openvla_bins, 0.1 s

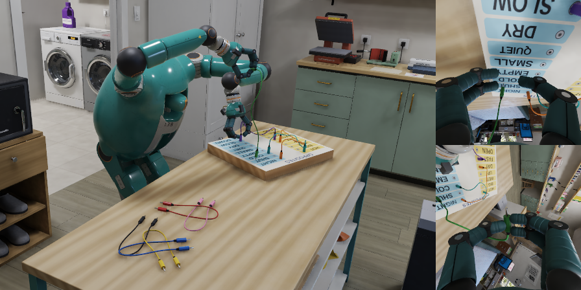R 134 -284 1658, 74 42 53, 40 -90 14, 5, tips 0 -12 130, 12 10 131, -12 10 130. L 93 -29 1797, 18 98 9, 75 -20 63, 29, tips 0 24 130, 12 -22 130, -12 -22 130. Base. Camera 705, 6 -93 -35

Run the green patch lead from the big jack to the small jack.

128 131 129 128 128 128 0 128 128 128 128 128 128 128 128 128 127 131 127 128 129 128 59 128 128 128 128 128 128 128 128 128 128 128 128
